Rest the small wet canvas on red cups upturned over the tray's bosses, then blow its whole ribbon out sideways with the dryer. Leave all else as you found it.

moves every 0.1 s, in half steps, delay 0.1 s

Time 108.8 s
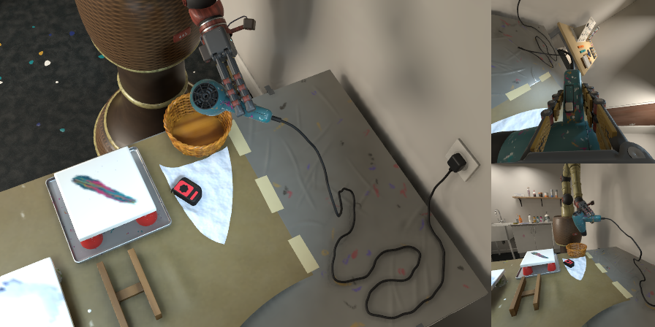C560 R510761439540540418481415450040e460639535

R423472457471480508500
R420476457473480507500
R419476455472480505500
R417480453471480504500
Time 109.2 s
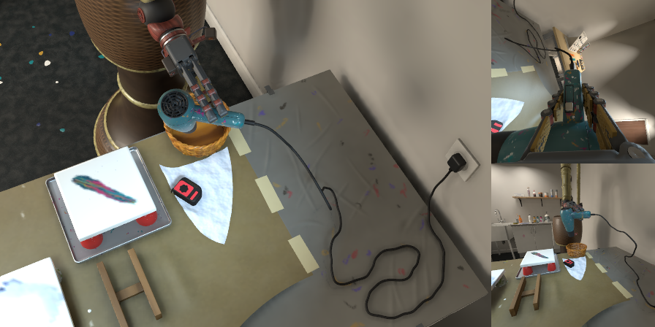C560 R494755429552525418493406467040e449643528

R416482454471480504500
R416484454471480504500
R424488459474482501500
R436490465478484501500
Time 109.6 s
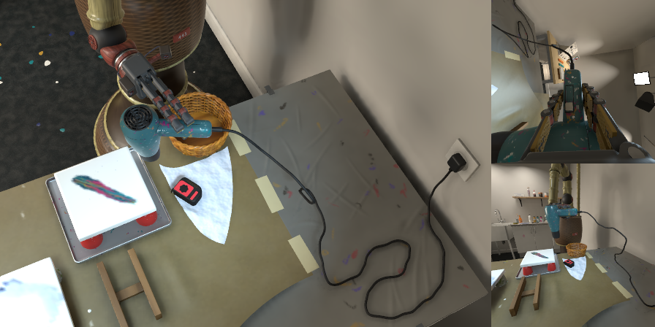C560 R476752418564509424499401488040e436652516

R455492478484490502500
R473492490490496503500
R489494498496498501500
R498492501498500501500
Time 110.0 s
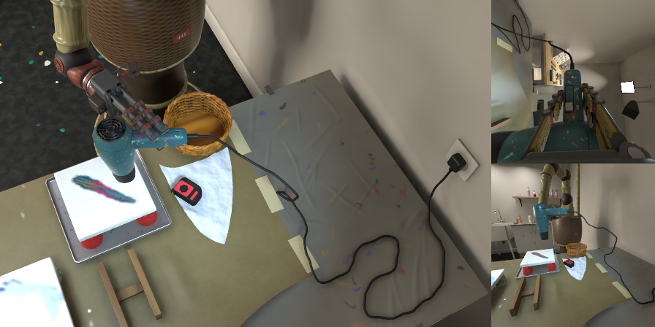C560 R465752412571500430499400500040e427659508

hold
hold
hold
R500496503
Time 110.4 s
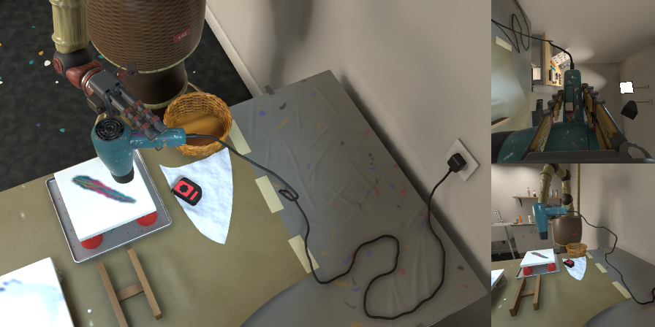C560 R464751412571499430499400500040e427659508

R501496504
R505496507
hold
R501494504498498501500
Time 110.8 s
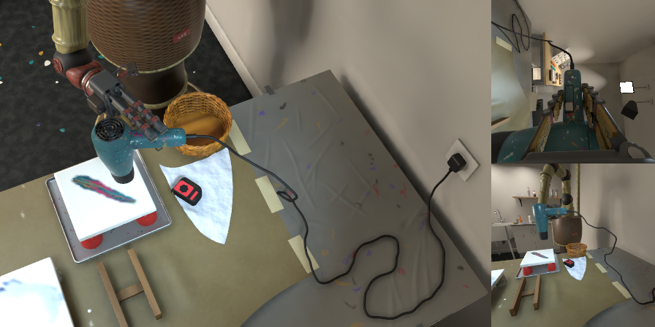C560 R465752412571499430499400500040e427659508

hold
hold
hold
R501502504
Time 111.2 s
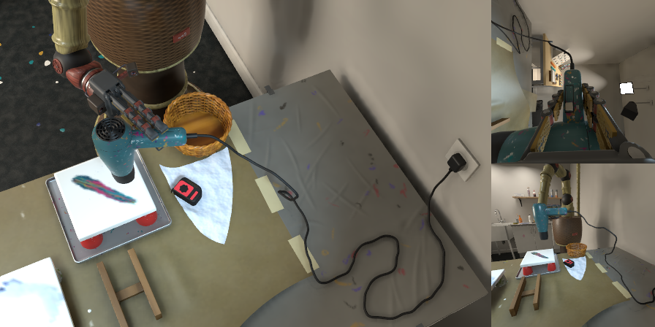C560 R465752412572499430499400500040e427659508

R502514503500500503500
R501532502
R500544500502502503500
R498548501
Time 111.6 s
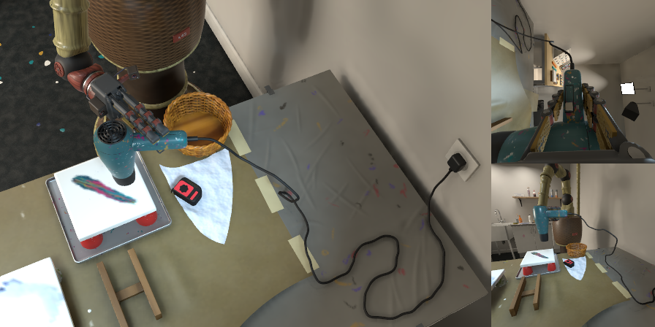C560 R465754412572500430500400500040e426662506

R497542502501500504500
R493528505
R490512507
R489502508
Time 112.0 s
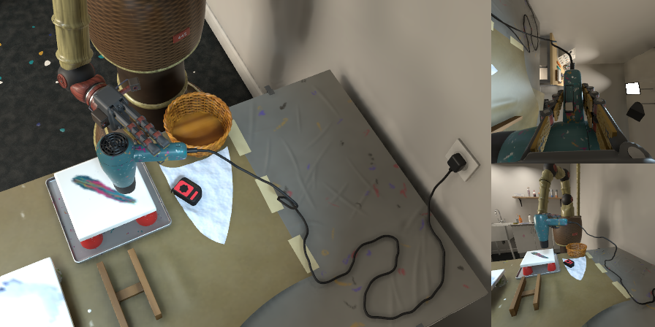C560 R464766412571502430502400499040e425669502

R487496507
R487494507
R487494507
R489496508
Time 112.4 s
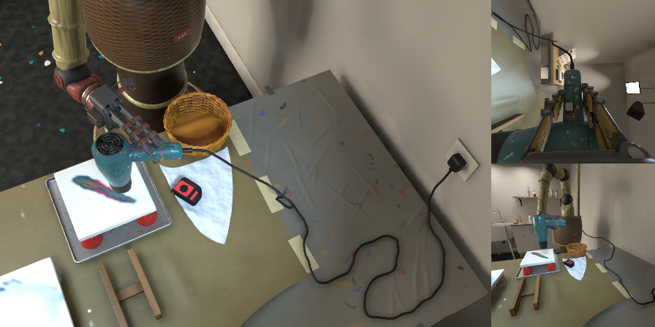C560 R462767413571502430502400499040e423669502

R489496508
R487494507
R487494507
R489494508
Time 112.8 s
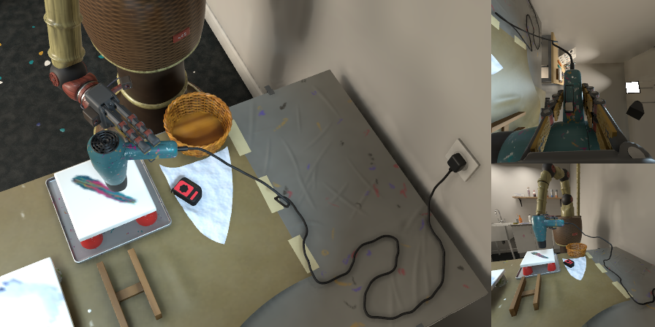C560 R459767414571502430502400499040e421669502

R487496509
R486496508
R487494507
R489494508
